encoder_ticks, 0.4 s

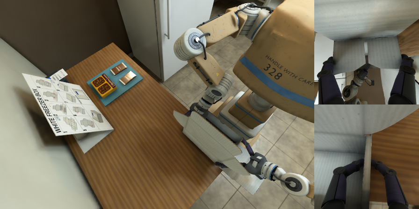R joints 100 14 -127 122 -67 -50 -74, 435 -181 843, 65 1 -76, 3 -100 1, 5, tips 0 -12 144, 0 10 146. L joints 72 36 -88 100 -37 8 -33, 391 28 872, 3 -79 -62, 100 0 5, 126, tips 0 87 139, 0 -85 141. Torso joints 468. Base. Camera 667 -76 1574, -25 -38 -89, -73 67 -8
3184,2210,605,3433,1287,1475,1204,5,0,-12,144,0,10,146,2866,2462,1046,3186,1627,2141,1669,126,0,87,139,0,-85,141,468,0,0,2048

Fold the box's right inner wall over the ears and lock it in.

3178,2164,595,3433,1204,1450,1317,0,0,-5,142,0,-4,140,2866,2459,1046,3188,1628,2137,1670,126,0,75,145,0,-66,149,468,0,0,2048
